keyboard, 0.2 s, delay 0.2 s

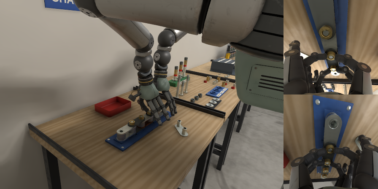R 93 361 765, -2 98 -20, 91 -7 -41, 15, tips 0 -19 129, 23 79 145, 0 14 131, -23 78 145. L 57 365 720, 18 98 8, -64 6 77, 16, tips 0 18 127, 23 -85 142, 0 -16 129, -23 -85 142. Base. Camera 415, 2 36 93, 100 -6 0

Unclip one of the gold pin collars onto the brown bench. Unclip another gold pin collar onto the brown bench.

R> a1 r5 x15 thumb 0 -2 1 index 0 -2 1 middle 0 2 1 ring 0 -1 1 L> x15 index 0 2 1 ring 0 2 1
